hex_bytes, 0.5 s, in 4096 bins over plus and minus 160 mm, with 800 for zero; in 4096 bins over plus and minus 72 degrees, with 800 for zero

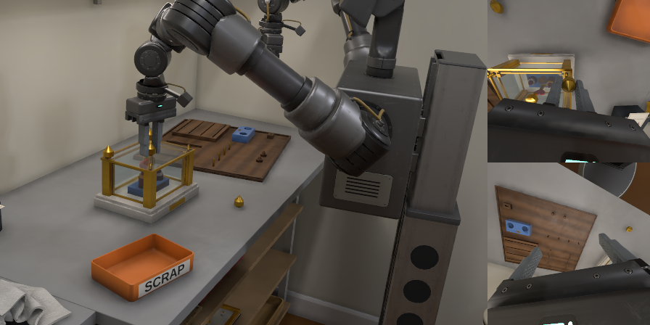R 94 340 1653, 0 100 0, 23 0 -97, 110. L -176 445 1236, -1 100 1, -63 0 -78, 25. Base. Camera 1423, 3 35 94, 100 -8 0

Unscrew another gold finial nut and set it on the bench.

80080080080080080000089E9C87D3800807C36D43800800800
